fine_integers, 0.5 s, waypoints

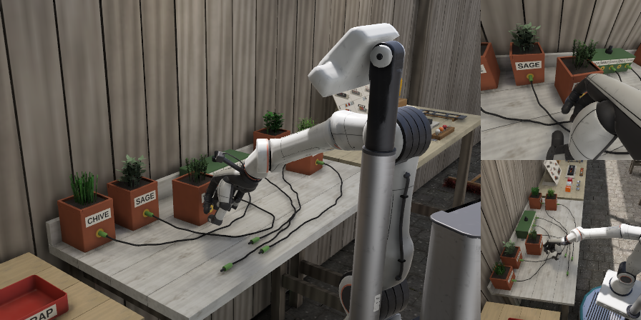R 593 108 925, 13 43 -89, 96 -30 0, 23, tips 24 35 155, 24 98 156, 9 62 105, -14 57 93, -30 55 85. Base. Camera -609 769 1573, 80 -51 -33, -54 -84 0
59276,10806,92507,-22634,-16667,-5376,2318,2361,3546,15462,2379,9801,15640,872,6187,10519,-1423,5739,9344,-3017,5522,8460,0,0,0

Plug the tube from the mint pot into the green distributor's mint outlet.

54197,-656,89934,-17760,-21017,-4335,2306,2334,3484,15433,2380,9797,15634,868,6191,10534,-1429,5747,9341,-2978,5512,8462,-4,-5,0
